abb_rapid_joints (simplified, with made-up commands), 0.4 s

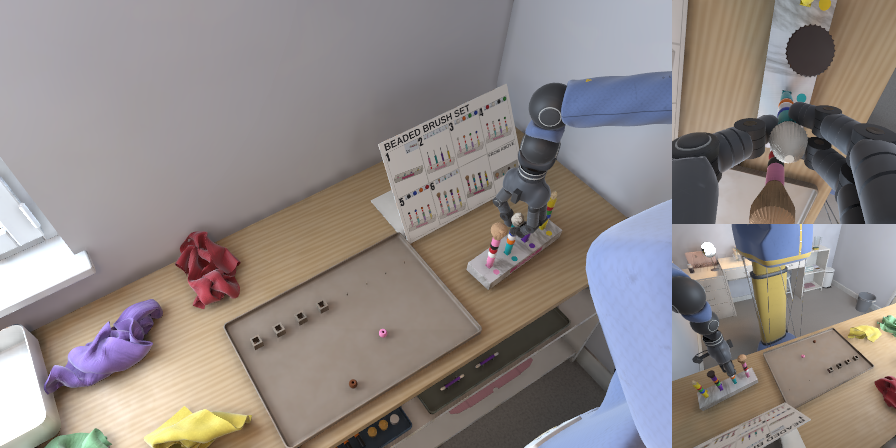R joints 85 81 -109 110 -68 -9 -67, 542 -607 159, 0 1 -100, -100 -7 0, 4, tips 0 -15 176, 15 13 178, -15 9 176. Torso joints 879. Base. Camera 133 215 1258, 50 -36 -79, -64 -77 -6
MoveAbsJ [85.1,81.5,-108.5,110.5,-67.9,-8.9,-66.8], v10, fine, tool0;
g_MoveTo 3.8;
Set_thumb [0.0,-14.8,176.0];
Set_index [15.2,13.5,177.6];
Set_middle [-15.2,9.5,176.4];
Set_torso [879.1];
Set_base [0.0,0.0,0.0];

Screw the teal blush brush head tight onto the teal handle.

MoveAbsJ [83.5,81.8,-106.6,110.6,-68.3,-9.1,-31.7], v20, fine, tool0;
g_MoveTo 0.0;
Set_thumb [0.0,-5.7,171.9];
Set_index [15.2,6.2,174.4];
Set_middle [-15.2,4.1,174.3];
Set_base [0.0,-0.1,0.0];
